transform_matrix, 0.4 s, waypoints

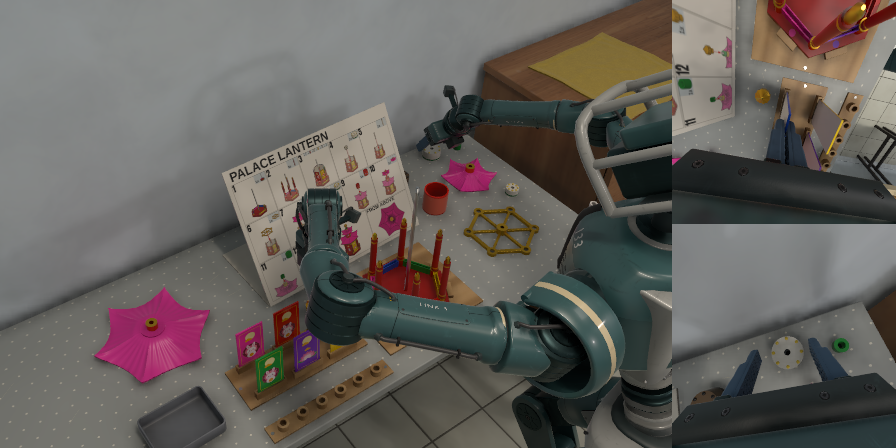R 715 -338 42, 57 -15 -81, -26 -97 -1, 66. L 494 262 119, -1 0 -100, -99 16 1, 2. Base. Camera -202 918 1175, 52 -52 -68, -69 -72 2
right matrix: 0.783 -0.260 0.565 0.715 -0.215 -0.966 -0.147 -0.338 0.584 -0.007 -0.812 0.042; gripper: 0.066
left matrix: -0.164 -0.986 -0.006 0.494 -0.986 0.164 0.003 0.262 -0.002 0.006 -1.000 0.119; gripper: 0.002
base: 0.000 0.000 0.000

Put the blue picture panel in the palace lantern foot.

right matrix: 0.783 -0.260 0.565 0.715 -0.215 -0.965 -0.146 -0.338 0.584 -0.007 -0.812 0.041
left matrix: -0.614 -0.790 -0.002 0.506 -0.790 0.614 -0.003 0.230 0.003 0.000 -1.000 0.163; gripper: 0.000
